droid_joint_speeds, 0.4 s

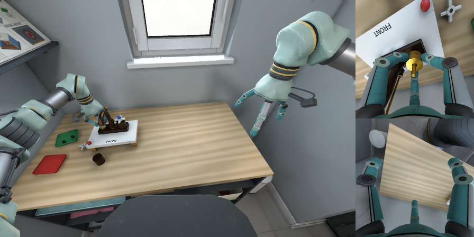R joints 105 54 -83 110 -123 133 100, 439 -282 321, 0 0 -100, 0 100 0, 142, tips 0 -82 147, 71 41 147, -71 41 147. L joints 77 43 -71 56 -137 111 79, 606 410 121, 1 -4 -100, -23 97 -4, 31, tips 0 24 146, 21 -12 146, -20 -12 146. Torso joints 428. Base. Camera 110 -1 628, 72 -1 -69, -1 -100 0

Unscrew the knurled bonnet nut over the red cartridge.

[0.00, 0.00, 0.00, 0.00, 0.00, 0.00, 0.00, 0.00, 0.000, 0.000, 0.000, 0.000, 0.000, 0.000, 0.000, 0.000, 0.000, 0.08, 0.01, -0.18, -0.01, 0.18, -0.10, -1.30, 0.76, 0.000, 0.016, 0.004, 0.019, -0.011, 0.006, -0.020, -0.010, 0.006, 0.000, 0.000, 0.000, 0.000]
